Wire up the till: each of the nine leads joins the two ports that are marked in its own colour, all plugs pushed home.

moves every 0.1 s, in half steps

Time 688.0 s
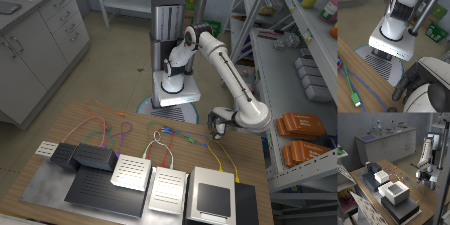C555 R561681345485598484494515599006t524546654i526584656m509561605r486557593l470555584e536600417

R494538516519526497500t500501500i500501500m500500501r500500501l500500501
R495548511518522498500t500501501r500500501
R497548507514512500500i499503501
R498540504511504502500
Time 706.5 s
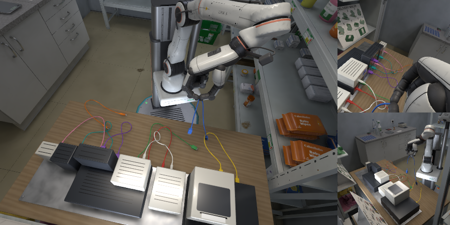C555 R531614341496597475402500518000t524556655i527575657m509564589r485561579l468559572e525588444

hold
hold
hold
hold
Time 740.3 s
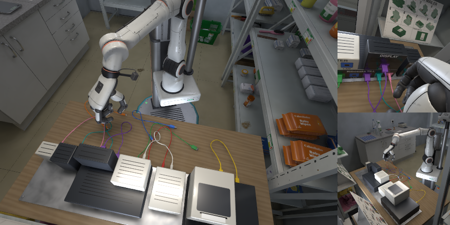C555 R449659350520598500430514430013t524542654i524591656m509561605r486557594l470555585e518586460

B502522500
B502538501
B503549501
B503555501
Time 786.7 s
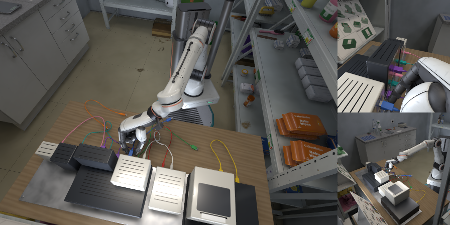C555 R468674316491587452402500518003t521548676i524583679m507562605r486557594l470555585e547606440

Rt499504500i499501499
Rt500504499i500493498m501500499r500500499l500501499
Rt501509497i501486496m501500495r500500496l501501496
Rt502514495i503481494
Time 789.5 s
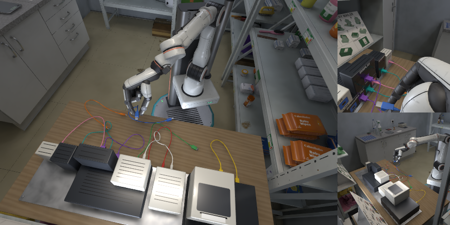C555 R473647352497586449400500505001t520549676i523581678m509564589r486561579l469559572e562601474

R510422544499490498500
R511418538500488500500
R514418532500488500500
R517418525499490498500
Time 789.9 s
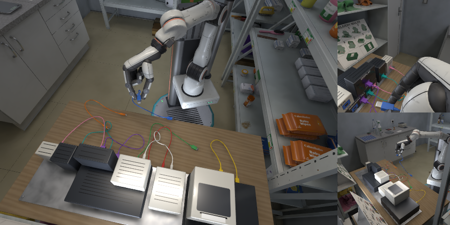C555 R476630360502586448400500497001t520549676i523581678m509564589r486561579l469559572e567602479

R521416520497490499500
R525416512498488501500
R528418506498488501500
R531420496499490498500
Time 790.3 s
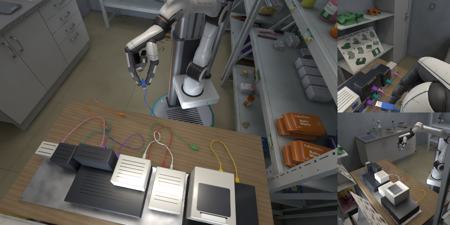C555 R481612362506585447401500489001t520549676i523581678m509564589r486561579l469559572e567602480

R535418491499490498500
R536420486497488499500
R534424487497488499500
R528438488497490499500t504518494
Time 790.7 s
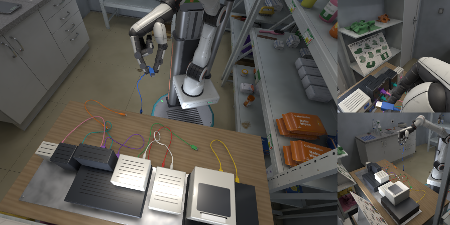C555 R489595360510584447402500482001t520549676i523581678m509564589r486561579l469559572e564602475

R519460492499494498500
R509480496499496498500
hold
hold
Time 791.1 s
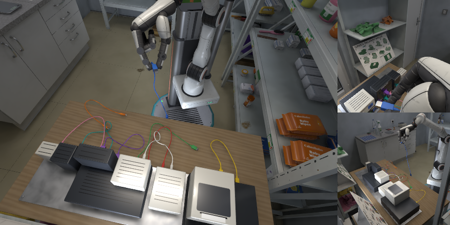C555 R491591359511584447402500480001t521549676i523581678m509564589r486561579l469559572e562601473

hold
hold
hold
hold
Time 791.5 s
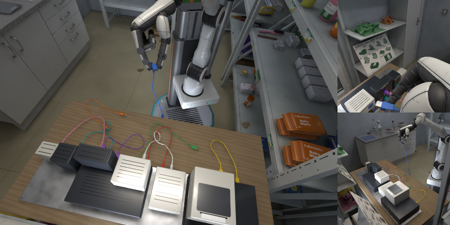C555 R491591359512584447402500479001t521549676i523581678m509564589r486561579l469559572e562601473

R497500499
hold
R500500500
hold
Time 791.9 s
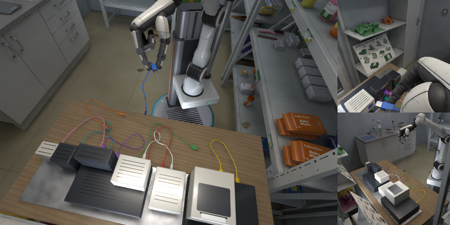C555 R490591359512584447402500479001t521549676i523581678m509564589r486561579l469559572e562601473

hold
hold
hold
hold
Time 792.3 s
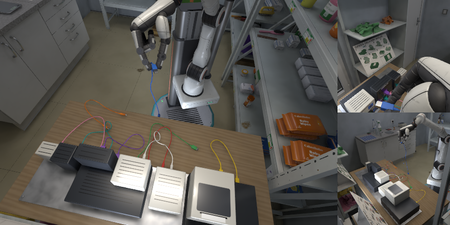C555 R490591359512584447402500479001t521549676i523581678m509564589r486561579l469559572e562601473

hold
hold
hold
hold
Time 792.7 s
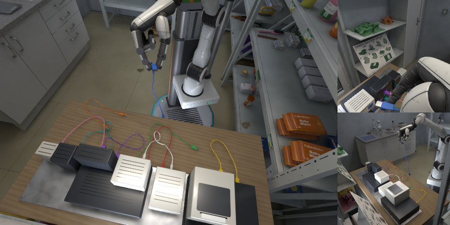C555 R490591359512584447402500479001t521549676i523581678m509564589r486561579l469559572e562601473

hold
hold
hold
hold
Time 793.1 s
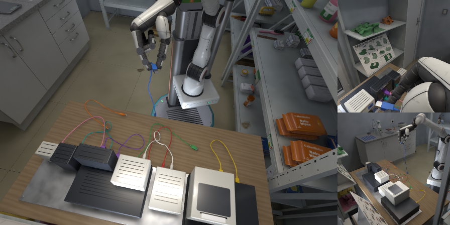C555 R490591359512584447402500479001t521549676i523581678m509564589r486561579l469559572e562601473

hold
hold
hold
R503476501
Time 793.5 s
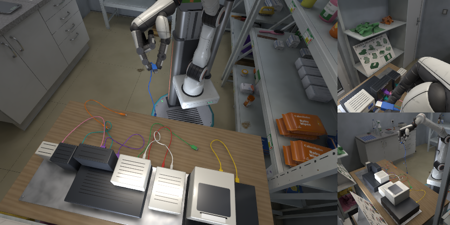C555 R491591359512584447402501480001t521549676i523581678m509564589r486561579l469559572e562601473

R509450499500498500500
R523434494
R542434487500496500500
R566448480497496499500
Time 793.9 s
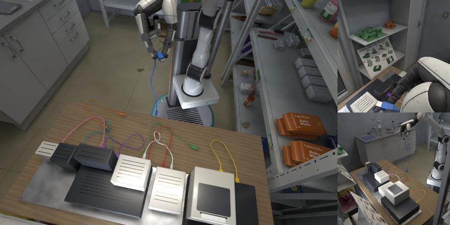C555 R497577357512584447402500478001t521549676i523581678m509564589r486561579l469559572e557601466

R583466476497496499500
R590482473499496498500
R589490472499494498500
R589496472
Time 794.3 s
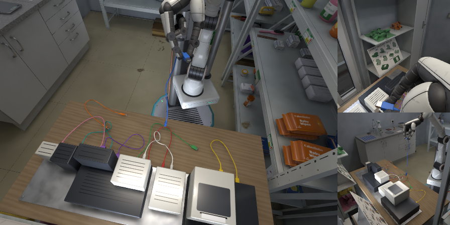C555 R514574352513583446403500476001t521549676i523581678m509564589r486561579l469559572e557601464

R591500470499494498500
R588502470
R590506469499494498500
R586508471
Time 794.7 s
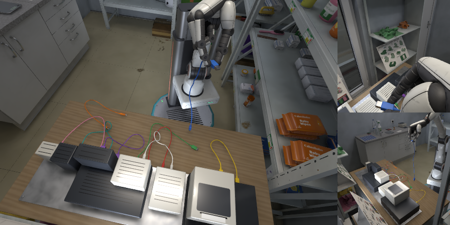C555 R533574345514583446404499474001t521549676i523581678m509564589r486561579l469559572e557601462

R588512470499494498500
R590512469
R586512471499496498500
R568508476498496497500
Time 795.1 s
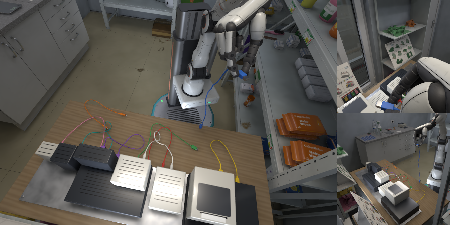C555 R553577338515582445404499471001t521549676i523581678m509564589r486561579l469559572e560601457

R545506484
R520502494
hold
R497498502500498500500
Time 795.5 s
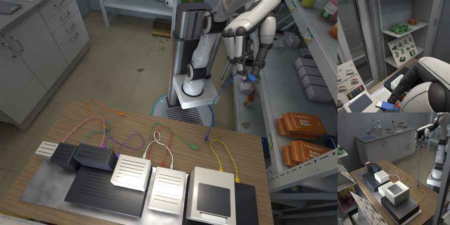C555 R559578336517582445405500470001t521549676i523581678m509564589r486561579l469559572e561602455

hold
hold
hold
hold
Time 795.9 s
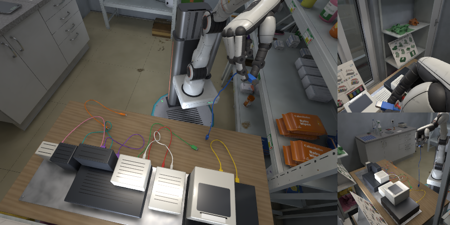C555 R559577336517582445405500470001t521549676i523581678m509564589r486561579l469559572e561602456

hold
hold
hold
hold
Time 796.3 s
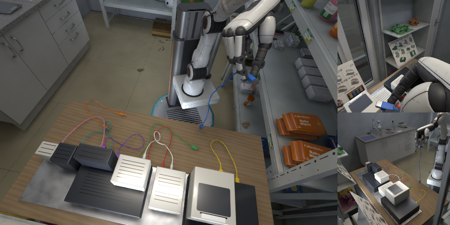C555 R559577336517582445405500470001t521549676i523581678m509564589r486561579l469559572e561602456

hold
hold
hold
hold
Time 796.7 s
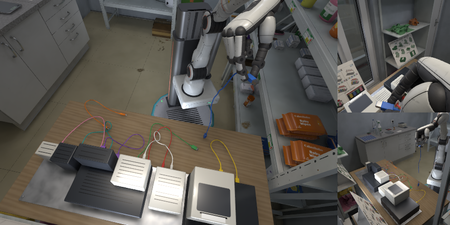C555 R559577336517582445405500470001t521549676i523581678m509564589r486561579l469559572e561602456

hold
hold
hold
hold
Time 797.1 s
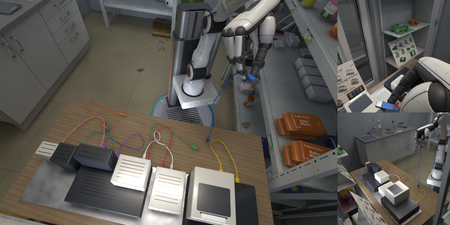C555 R559578336517582445405500470001t521549676i523581678m509564589r486561579l469559572e561602456

hold
hold
hold
hold
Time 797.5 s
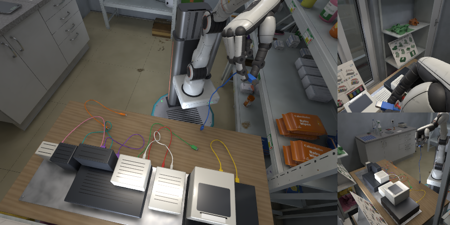C555 R559578336517582445405500470001t521549676i523581678m509564589r486561579l469559572e561602456

hold
hold
hold
hold
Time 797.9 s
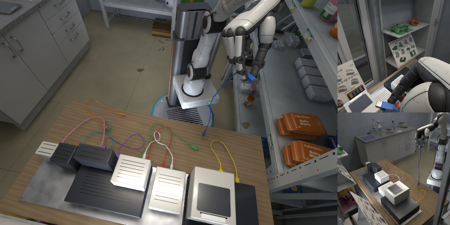C555 R559578336517582445405500470001t521549676i523581678m509564589r486561579l469559572e561602456

hold
hold
hold
hold
